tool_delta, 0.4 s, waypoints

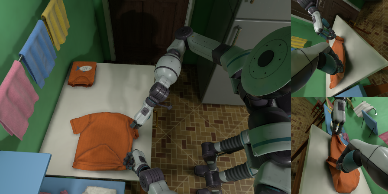R -38 1103 595, -35 94 3, -54 -18 -82, 0, tips 19 48 154, 27 61 154, 6 61 155. L -73 1109 372, -58 81 3, 1 4 -100, 0, tips 21 -49 154, 30 -61 154, 6 -63 156. Base. Camera 1963, 1 81 59, 100 -1 0

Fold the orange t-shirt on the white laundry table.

R498500495500501500500t505530488i502481492m501491495 L499501495500502499500t502484495i499509497m501507496 B500500500
